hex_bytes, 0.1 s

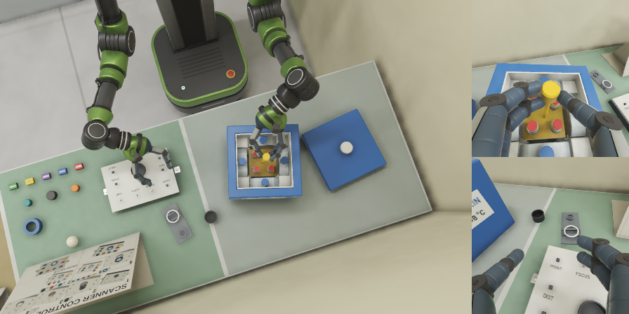R -250 1200 123, 50 58 -65, -79 0 -61, 69, tips 0 -44 146, 12 43 147, -12 42 147. L 100 1078 169, -9 57 -82, -100 -4 8, 14, tips 0 16 145, 12 -17 147, -12 -13 146. Base. Camera 1350, 1 99 15, 100 -1 0

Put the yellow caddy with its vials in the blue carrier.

8008008008008008007328008008008008008008008008007677F9867800800800FFF800800800800800800800800800800800800
